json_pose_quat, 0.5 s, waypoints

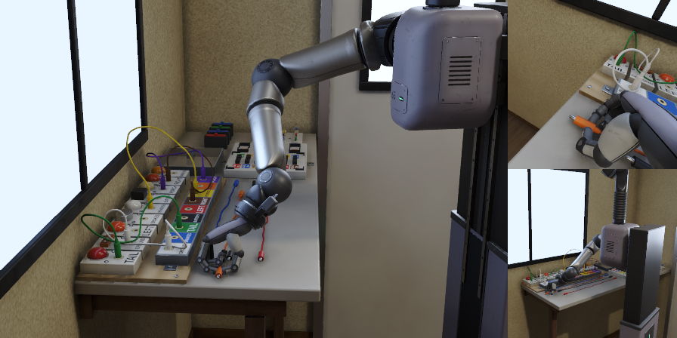R 473 60 -8, 11 50 -86, 97 -23 0, 1, tips 15 28 90, 16 46 91, 5 36 60, -8 34 53. Base. Camera 586 1248 543, -14 -95 -28, -99 15 0
{"arm": {"position": [0.473, 0.060, -0.008], "rotation": [0.167, -0.755, -0.599, -0.208], "gripper": 0.001, "thumb": [0.015, 0.028, 0.090], "index": [0.016, 0.046, 0.091], "middle": [0.005, 0.036, 0.060], "ring": [-0.008, 0.034, 0.053]}, "base": [0.000, 0.000, 0.000]}

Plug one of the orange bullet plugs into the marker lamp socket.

{"arm": {"position": [0.477, 0.024, 0.082], "rotation": [0.109, -0.745, -0.624, -0.208], "gripper": 0.000, "thumb": [0.015, 0.032, 0.088], "index": [0.016, 0.042, 0.089], "middle": [0.005, 0.037, 0.054], "ring": [-0.008, 0.034, 0.050]}}
